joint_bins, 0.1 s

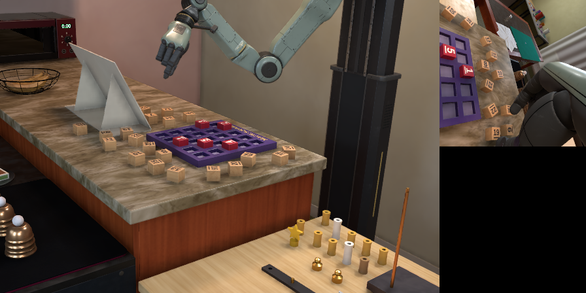R joints 31 31 106 35 -104 -62, 648 -204 212, 26 -19 -95, 72 69 6, 24, tips 20 26 148, 20 86 150, 8 53 89, -14 49 79. Torso joints 776. Base. Camera 1623 1278 585, -59 -73 -33, -78 62 4

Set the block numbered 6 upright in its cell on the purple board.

133 119 132 122 132 144 46 128 133 127 128 123 128 128 128 127 128 128 127 128 128 128 128
